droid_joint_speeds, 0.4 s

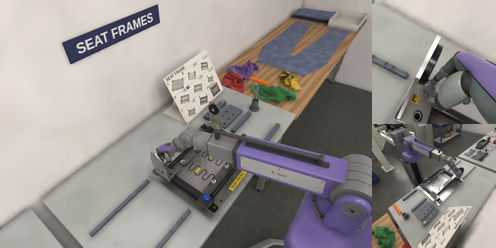R joints -7 82 85 10 -44 8, 717 133 96, -1 26 -96, 100 -2 -2, 0, tips 15 37 122, 15 64 122, 7 34 78, -8 30 70, -17 31 62. Torso joints 716. Base. Camera 166 605 999, 47 -56 -68, -79 -61 -4

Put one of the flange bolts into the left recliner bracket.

[0.00, -0.04, 0.003, 0.01, 0.04, -0.01, 1.00, 0.000, 0.000, 0.000, 0.000, 0.000, 0.000, 0.000, 0.000, 0.000, 0.000, 0.000, 0.000, 0.000, 0.000, 0.000, 0.000, 0.000, 0.000, 0.000]
